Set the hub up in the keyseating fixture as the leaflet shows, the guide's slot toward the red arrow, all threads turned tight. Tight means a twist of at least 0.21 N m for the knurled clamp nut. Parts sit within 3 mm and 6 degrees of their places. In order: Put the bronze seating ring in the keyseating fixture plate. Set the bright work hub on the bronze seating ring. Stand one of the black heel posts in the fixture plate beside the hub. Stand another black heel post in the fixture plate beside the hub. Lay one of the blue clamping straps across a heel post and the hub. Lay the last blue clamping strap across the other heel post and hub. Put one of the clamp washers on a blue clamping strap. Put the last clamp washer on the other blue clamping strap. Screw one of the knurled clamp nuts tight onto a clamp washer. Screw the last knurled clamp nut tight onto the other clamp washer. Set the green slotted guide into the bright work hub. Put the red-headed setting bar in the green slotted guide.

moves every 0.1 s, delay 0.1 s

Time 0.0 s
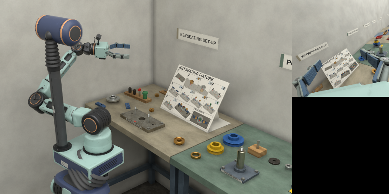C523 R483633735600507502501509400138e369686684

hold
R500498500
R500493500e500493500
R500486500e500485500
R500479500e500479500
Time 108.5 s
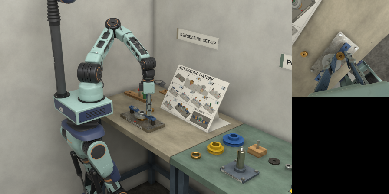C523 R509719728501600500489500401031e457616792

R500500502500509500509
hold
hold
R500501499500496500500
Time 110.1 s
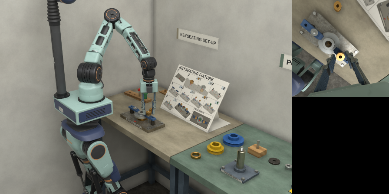C523 R509719728501600501595499530040e458594774

R500500500500445500500
R500500500500445500500e501483476
R500500500500445500500
R500500500500445500500
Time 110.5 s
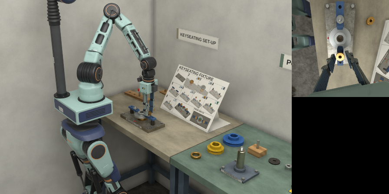C523 R509719728500600501551499586040e458588766

R500500500500445499500e502485476
R500500500500445499500
R500500500500445500500
R500499500500445500500
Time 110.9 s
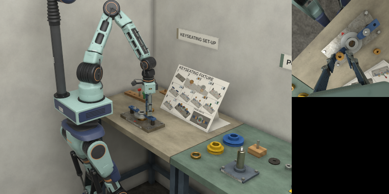C523 R509719728501600501471500596040e459581755

R500499500500446500500e501492480
R500500500500446500500
R501500500500445500500
R500500499500449499500
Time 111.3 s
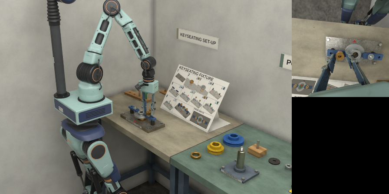C523 R509719728500600501410500543040e460578745

R500500500500468499500e500498492
hold
R500500501
R500500500500500500500
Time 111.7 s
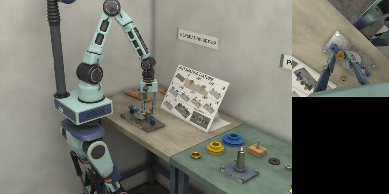C523 R509719728501600500400501494040e460576741

hold
hold
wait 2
R500500500500500500487
hold
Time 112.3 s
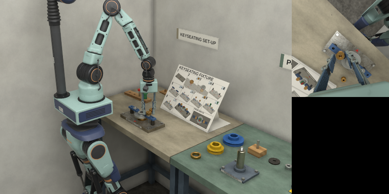C523 R509719728501600500400501494040e460576741

hold
hold
R500500500500513500500
R500500500500534500496
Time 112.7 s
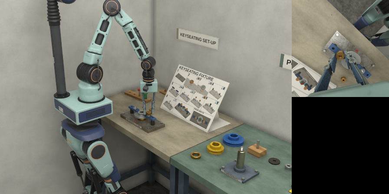C523 R509719728500600500400501496031e460576742

R500500500500549500500
R500500500500554500500e497507522
R499500500500554500500
R499500500499554501500
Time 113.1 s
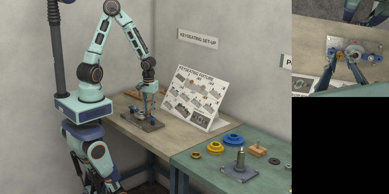C523 R509719728501600501417500556031e460578747

R499500500499555501500
R498500500500554501500e497513527
R498500501500554500500
R498500501499555500500
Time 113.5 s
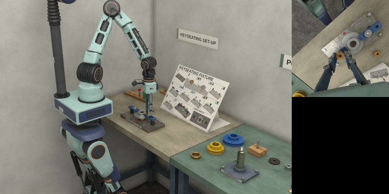C523 R509719728501600500484500599031e459583757

R498500501500554501500e498518529
R498501502500554501500
R498501502500555501500
R499501502500554500500e499521525
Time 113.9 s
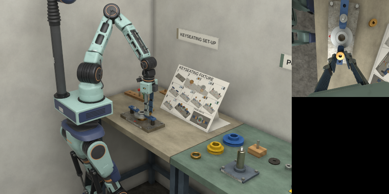C523 R509719727500600499561500579031e458590769

R499501502500554500500
R499501502500554500500
R499501502500554500500e501523519
R500501502500554500500
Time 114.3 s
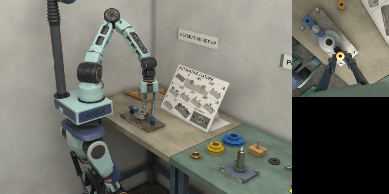C523 R509719727500600499600500509031e457599779

R500501502500554500500
R500501502501554500500e502521515
R500501502501554500500
R500501502500555500500
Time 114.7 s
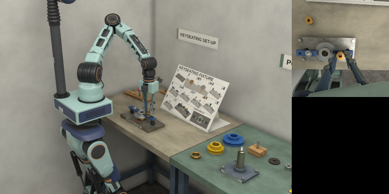C523 R509719727499600500575500434031e458608786

R501501502500554500500e500519512
R501501502500554500500
R501501502500546500500
R501501502500528500500e500511505
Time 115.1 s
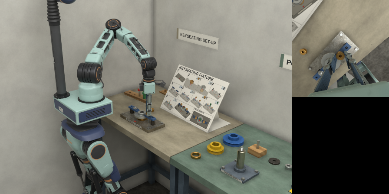C523 R508719728500600500501500400031e458616791

R501501501500514500510
R501501501500505500509
hold
hold
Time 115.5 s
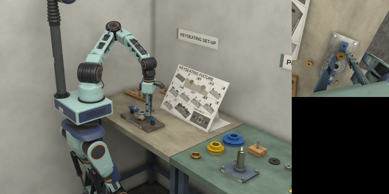C523 R509719728500600500474500403041e458619793

R499500500500488500500
R499500500500466500500
R499500500500450500500e500485492
R500500499500445500500
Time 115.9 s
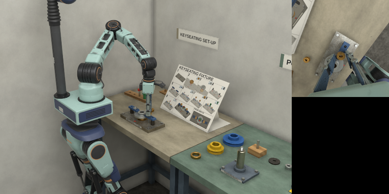C523 R509719728500600500497500400040e458616791

R500500500500444500500
R500500500500445500500e499482488
R500500500500445500500
R500500500500445500500e500482486
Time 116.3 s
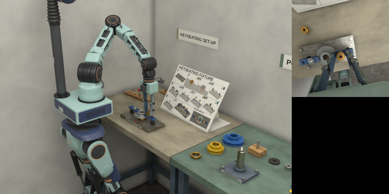C523 R508719728500600500579500438040e458606785

R500499500500445500500
R500500500500445500500e500480483
R500500500501445500500
R500500500501445500500e501480479
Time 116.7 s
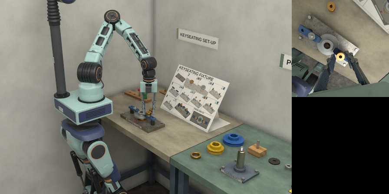C523 R509719728500600500599500517040e458597777

R500500500500445500500
R499500501500444500500
R500499500500445500500e502481477
R500500499500446500500
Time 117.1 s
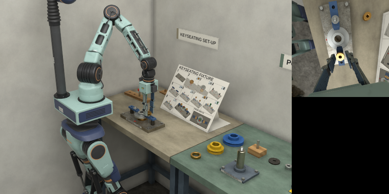C523 R509719728500600500562500579040e458590769

R500500500500445500500
R500500500500445500500e502486475
R500500500500445500500
R500500501500445500500e502489477
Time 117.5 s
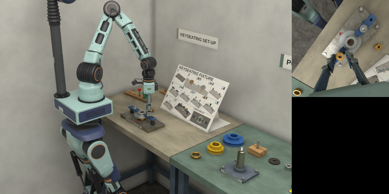C523 R509719728500600500484500599040e459583759

R500499500500446500500
R500500500500445500500
R500500500500445500500e503494480
R500500500500445501500
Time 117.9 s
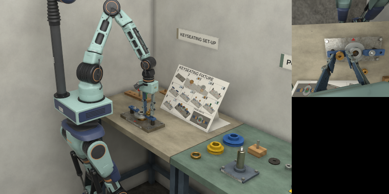C523 R509719728500600500416500554040e460578748

R500500500500457500500
R501500500501480500500
hold
R500500500500500500500
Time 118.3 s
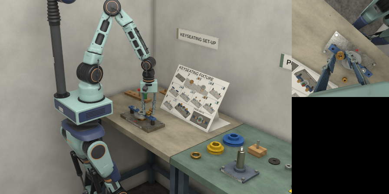C523 R509719728500600500400500498040e461577742

hold
R500500500500500500478
R500500500
hold
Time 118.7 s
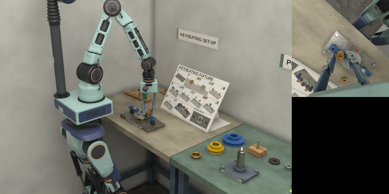C523 R509719728500600500400500497038e461577742

hold
hold
hold
R500500500500513500500
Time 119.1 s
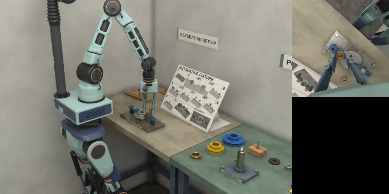C523 R509719728500600500400500497031e461577742

R500500500500536500500e497504515
R500500500500551500500
R499500500499555500500
R499500500499556500500e497509524
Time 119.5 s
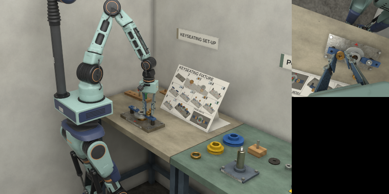C523 R509719728500600501409500542031e460578747

R499500500500556500500
R499500500500556500500e496512527
R498500501500556500500
R498500501499556500500
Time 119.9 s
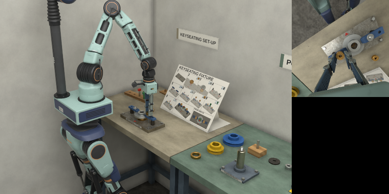C523 R509719728501600500482500598031e459584759

R498500501500556501500e497518530
R498500502500556501500
R498500502500556501500
R499500502500556500500e497521527
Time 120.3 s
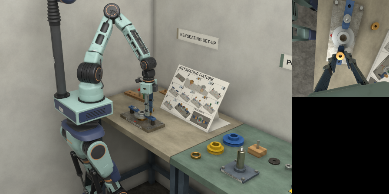C523 R509719727501600500554500584031e458590768

R499500502500556500500
R499500503500556500500
R499500503500556500500e498523522
R500500503501556500500
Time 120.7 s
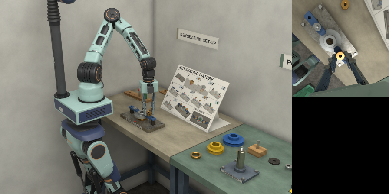C523 R509719727501600499600499505031e457601781

R500500503501556500500e500522517
R500500503501557500500
R501500503500557500500
R501500503500556500500e500521514
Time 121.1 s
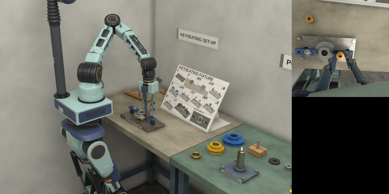C523 R508719727500600499577499436031e457608786

R501500502500555499500
R501500502500552499500
R502500502500543499500e499515509
R502500501500532500500
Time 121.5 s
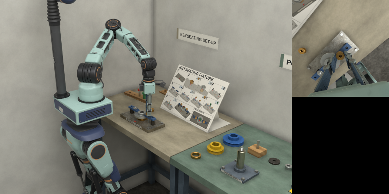C523 R508719728500600499506499400031e458616791

R501500501500521500500
R499500501500511500500
R499500502500504500500
hold
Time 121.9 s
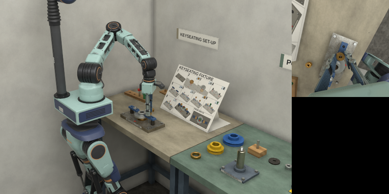C523 R509719727500600499472499404031e458620793

hold
R499500502500515501500
R499500502500528501500e501509504
R498500502501525500500
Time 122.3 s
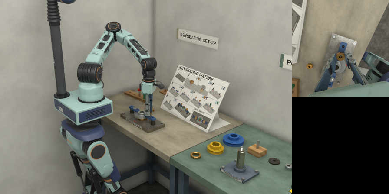C523 R509719727500600499458499409030e458621794

R498500502501516500500
R499500502501508501500
hold
hold
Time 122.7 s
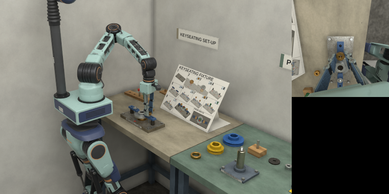C523 R509719727500600499441499419031e458622794

R500500500500500500500
hold
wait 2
R500500500500500500510
hold
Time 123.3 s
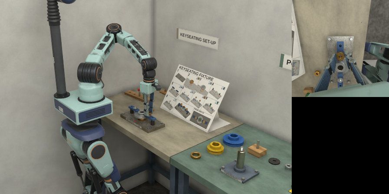C523 R509719727499600499441499420031e458622794

hold
hold
R500500500500499500500
R500500501500485500500
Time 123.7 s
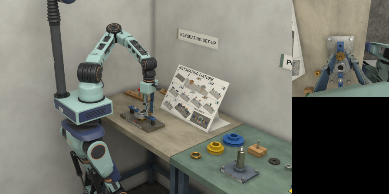C523 R509719727499600499441499420041e458622794

R499500501500467500500
R499500501501458500500e498486495
R499500500501456500500
R500500500500455500500e500487493
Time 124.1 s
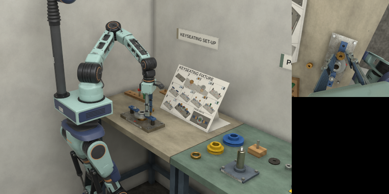C523 R509719728500600500477500403041e458618793

R500500500500456500500
R500500501500470500500
R500500500500488500500
hold
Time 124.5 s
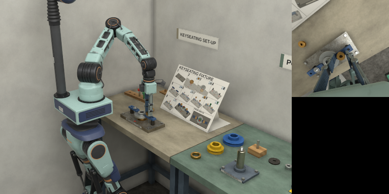C523 R509719728500600500537500407041e458612789

hold
R500500499
R499499498501500500477
hold
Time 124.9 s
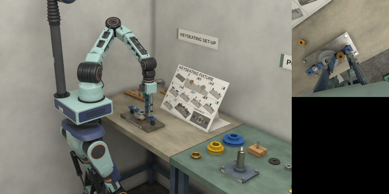C523 R508719728500600500537500407041e458612789

hold
hold
hold
hold
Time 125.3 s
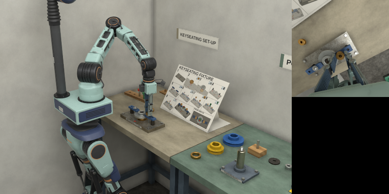C523 R508719727500600501537501407031e458612789

R500500500499503500500
R500501500499516500500e498509506
R500501500500529500500
R500500500500526500500
